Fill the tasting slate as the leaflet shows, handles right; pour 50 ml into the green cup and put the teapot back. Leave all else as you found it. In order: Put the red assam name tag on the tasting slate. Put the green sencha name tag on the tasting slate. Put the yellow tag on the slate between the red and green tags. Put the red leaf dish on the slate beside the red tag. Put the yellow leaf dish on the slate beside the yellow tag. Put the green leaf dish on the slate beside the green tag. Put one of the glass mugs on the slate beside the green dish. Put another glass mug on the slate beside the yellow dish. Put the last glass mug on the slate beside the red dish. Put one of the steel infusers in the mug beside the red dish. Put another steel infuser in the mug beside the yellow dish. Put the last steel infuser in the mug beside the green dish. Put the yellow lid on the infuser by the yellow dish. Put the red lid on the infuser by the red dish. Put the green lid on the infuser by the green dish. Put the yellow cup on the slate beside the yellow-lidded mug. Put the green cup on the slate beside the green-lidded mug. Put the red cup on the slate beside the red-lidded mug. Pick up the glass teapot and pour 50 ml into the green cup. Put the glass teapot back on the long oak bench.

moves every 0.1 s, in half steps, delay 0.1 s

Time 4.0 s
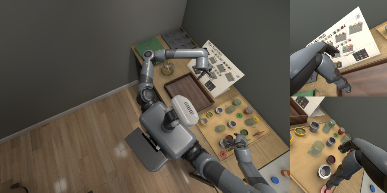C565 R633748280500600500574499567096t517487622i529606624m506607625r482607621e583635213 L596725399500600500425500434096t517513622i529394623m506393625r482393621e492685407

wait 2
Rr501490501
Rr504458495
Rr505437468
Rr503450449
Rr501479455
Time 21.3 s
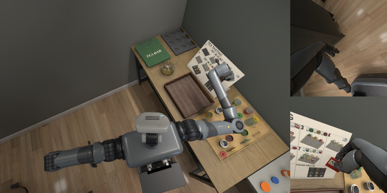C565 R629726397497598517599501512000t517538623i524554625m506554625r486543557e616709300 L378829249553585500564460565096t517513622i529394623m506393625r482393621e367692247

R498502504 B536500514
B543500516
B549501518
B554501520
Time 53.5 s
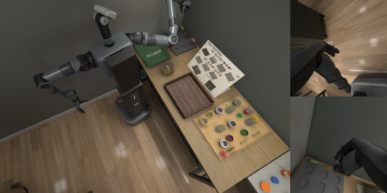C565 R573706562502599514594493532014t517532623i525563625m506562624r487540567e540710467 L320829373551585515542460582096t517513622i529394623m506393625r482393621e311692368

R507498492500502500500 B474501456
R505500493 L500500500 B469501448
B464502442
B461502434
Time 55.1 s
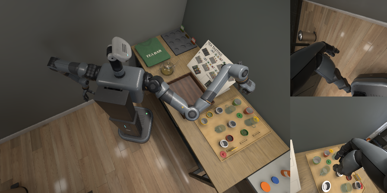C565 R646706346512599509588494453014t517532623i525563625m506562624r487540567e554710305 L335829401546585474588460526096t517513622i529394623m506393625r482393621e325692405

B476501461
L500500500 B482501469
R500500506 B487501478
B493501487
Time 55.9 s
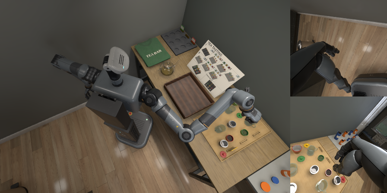C565 R641706313513599507582493443014t517532623i525563625m506562624r487540567e547710286 L338829403543585469590460516096t517513622i529394623m506393625r482393621e328692408

R498500496500498500500
hold
R500500500500500500500
hold
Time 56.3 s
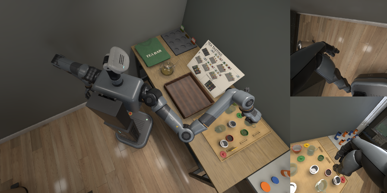C565 R640706312513599507582493444014t517532623i525563625m506562624r487540567e546710285 L338829403543585469590460515096t517513622i529394623m506393625r482393621e328692408

hold
hold
R502514488500504502500t500497500i500503500m500503500
R505530474500508502500
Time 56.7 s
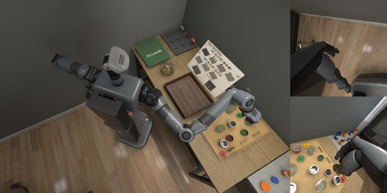C565 R640706312513599507582493443014t517532623i525563625m506562624r487540567e546710285 L338829403542585468591460515096t517513622i529394623m506393625r482393621e328692408

R509548458498514504500
R510562444498518504500
R512574434498520506500
R512580430498522506500e484512491
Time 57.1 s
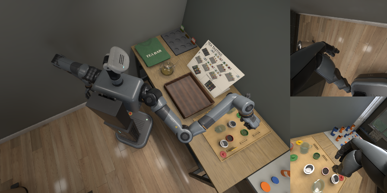C565 R642718302510599505575495434020t517529623i525565625m506565624r487540567e543714284 L338829403543585468591460515096t517513622i529394623m506393625r482393621e328692408

R514584427498524506500
R513584425498524506500
R514584427498524506500
R512582430496522506500
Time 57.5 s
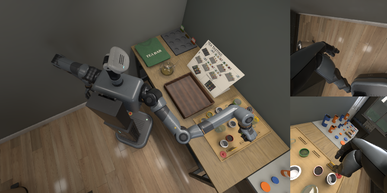C565 R645736286505600503563499422020t517529623i525565625m506565624r487540567e542716284 L338829403543585468591460515096t517513622i529394623m506393625r482393621e328692408

R512580432496522506500e508504510
R512578438498520504500e512504514
R508572454498514502500e510508514
R505566474498508502500
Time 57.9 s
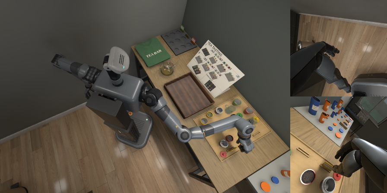C565 R648753272500600501550500413020t517529623i525565625m506565624r487540567e544718287 L338829403543585468591460515096t517513622i529394623m506393625r482393621e328692408

R502552488
R500538496
R500520500
R500506500
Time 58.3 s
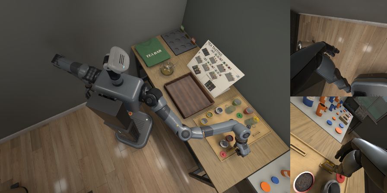C565 R648764270500600500548500412020t517529623i525565625m506565624r487540567e544720288 L338829403543585468591460515096t517513622i529394623m506393625r482393621e328692408

hold
R500500500500502500500
hold
hold
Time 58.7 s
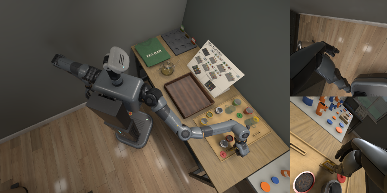C565 R649764270500600500547500412020t517529623i525565625m506565624r487540567e545720289 L338829403543585468591460515096t517513622i529394623m506393625r482393621e328692408

R500514500
R502530500
R502536500
R502532500
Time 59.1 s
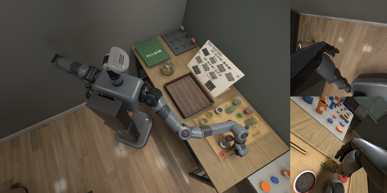C565 R649769270500600500547500412020t517529623i525565625m506565624r487540567e545722290 L338829403543585468591460515096t517513622i529394623m506393625r482393621e328692408

R500518500
hold
R498500500
hold
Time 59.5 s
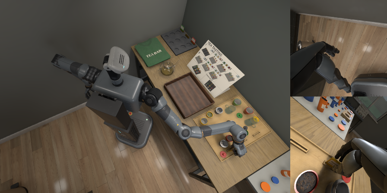C565 R649771270500600500547500412020t517529623i525565625m506565624r487540567e545723290 L338829403543585468591460515096t517513622i529394623m506393625r482393621e328692408

R500500500t500503500i500496500m500497500
Rt500505500i499494500m500495500
Ri499494500m500495500
Rt500504500i499493499m500495500
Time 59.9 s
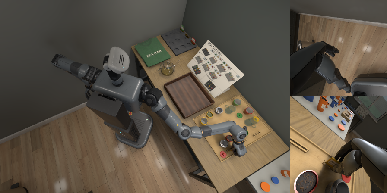C565 R649772270500600500547500412011t517533623i525560625m506560625r487540567e545723290 L338829403542585468591460515096t517513622i529394623m506393625r482393621e328692408

Rt500504500i499493499m500495500
Rt500504500m500495500
Rt500504500i500496500m500495500
Rt500500499i500501500m500499500
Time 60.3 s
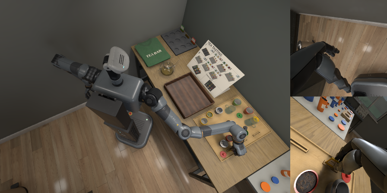C565 R649771270500600500547500412002t517536624i524554625m506555625r487540567e545723290 L338829403543585468591460515096t517513622i529394623m506393625r482393621e328692408

Rt501506498i500498499m500498498r500500499
Rt501512496i500495498m500496497r500500497
Rt501515495i499492497m500494497
Rr500500497
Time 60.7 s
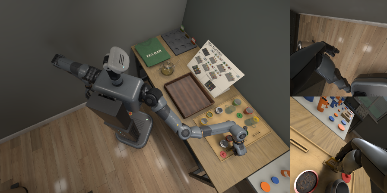C565 R649771270500600500547500412000t517538623i524554624m506554624r487540564e545723290 L338829403543585468591460515096t517513622i529394623m506393625r482393621e328692408

Rm500494497r500500497
Rr500500497
Ri499492497r500500497
R500498500r500500497
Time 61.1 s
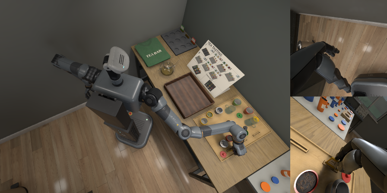C565 R649771270500600500547500412000t517538623i524554624m506554624r487540561e545723290 L338829403543585468591460515096t517513622i529394623m506393625r482393621e328692408

R500482500
R500464500r500501498
R500442500
R498424502
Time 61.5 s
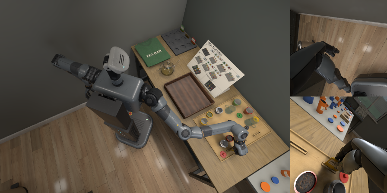C565 R649765269500600500547500412000t517538623i524554624m506554624r487541558e545721289 L338829403542585468591460515096t517513622i529394623m506393625r482393621e328692408

R494416512500496500500t502513496r500501499e497472480
R489420524500492500500e489474476
R476434549500484498500
R464448573500476498500
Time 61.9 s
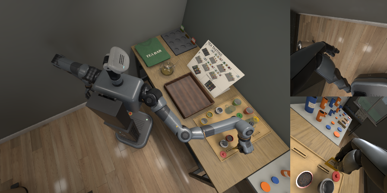C565 R646748275501600500553499415000t517538623i524554624m506554624r487542557e542717284 L338829403542585468591460515096t517513622i529394623m506393625r482393621e328692408

R455458586500472500500
R453464590500470500500
R453468592500470500500
R453470592500470500500e478506489
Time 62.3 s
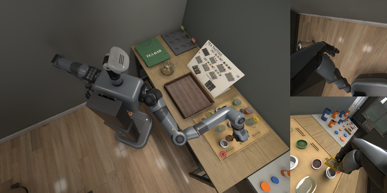C565 R636739294503600499570497429000t517538623i524554624m506554624r487542557e535720280 L338829403542585468591460515096t517513622i529394623m506393625r482393621e328692408

R453470594500470500500e484502491
R453470594500468500500e488504494
R453470594500468500500e494504498
R455470592500470500500e500502500
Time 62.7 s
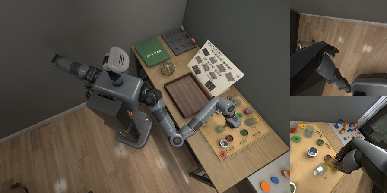C565 R625732314505600499584495447000t517538623i524554624m506554624r487542557e532721279 L338829403543585468591460515096t517513622i529394623m506393625r482393621e328692408

R459474583500474500500e504500502
R464476571500476500500
R474482553500482500500
R483488537502488500500
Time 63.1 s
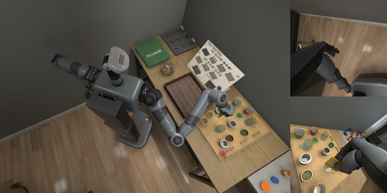C565 R618727329506600499592494462000t517538623i524554624m506554624r487542557e533720279 L338829403543585468591460515096t517513622i529394623m506393625r482393621e328692408

R493494518
R498498506
Rt502513495i499491496m500495498r500501499
hold
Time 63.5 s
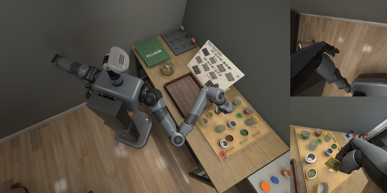C565 R616726331506600500593494464000t517538623i524554624m506554624r486543557e534721280 L338829403543585468591460515096t517513622i529394623m506393625r482393621e328692408

B501500501
R500500500500498500500 B503500506
B508500515
B514500526
